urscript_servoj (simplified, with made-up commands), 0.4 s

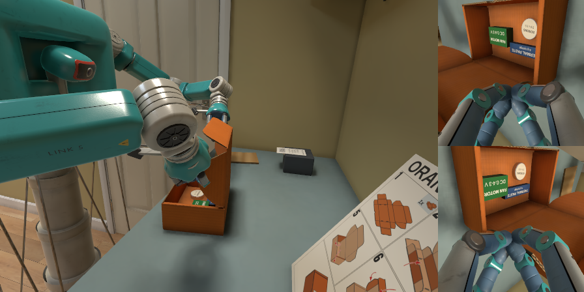R joints 45 41 -43 87 95 -67 -14, 486 -116 172, -1 71 -70, 66 54 53, 0, tips 0 -8 122, 10 0 123, 0 2 119, -10 0 123. L joints 35 46 -33 94 92 -69 -10, 471 177 171, 6 -71 -71, -73 46 -51, 3, tips 0 9 121, 6 0 124, 0 -7 120, -7 0 123. Torso joints 543. Base. Camera 605 -529 373, -16 94 -30, 98 18 2
right: servoj([0.7775, 0.7101, -0.7461, 1.5186, 1.6550, -1.1669, -0.2392])
right: rq_move(255)
right: set_thumb([0.000, -0.008, 0.122])
right: set_index([0.010, 0.000, 0.123])
right: set_middle([0.000, 0.002, 0.119])
right: set_ring([-0.010, 0.000, 0.123])
left: servoj([0.6070, 0.8095, -0.5828, 1.6480, 1.6113, -1.2019, -0.1745])
left: rq_move(248)
left: set_thumb([0.000, 0.009, 0.121])
left: set_index([0.006, 0.000, 0.124])
left: set_middle([0.000, -0.007, 0.120])
left: set_ring([-0.007, 0.000, 0.123])
set_torso([0.543])
set_base([0.000, 0.000, 0.0000])

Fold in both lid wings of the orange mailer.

right: servoj([0.8192, 0.6504, -0.7983, 1.5127, 1.6168, -1.1259, -0.1747])
right: set_thumb([0.000, -0.005, 0.121])
right: set_index([0.005, 0.000, 0.121])
right: set_ring([-0.005, 0.000, 0.120])
left: servoj([0.6478, 0.7439, -0.6269, 1.6477, 1.5518, -1.1786, -0.1048])
left: rq_move(252)
left: set_thumb([0.000, 0.008, 0.120])
left: set_index([0.000, 0.000, 0.121])
left: set_middle([0.000, -0.006, 0.120])
left: set_ring([-0.004, 0.000, 0.120])
set_base([0.000, 0.000, 0.0002])
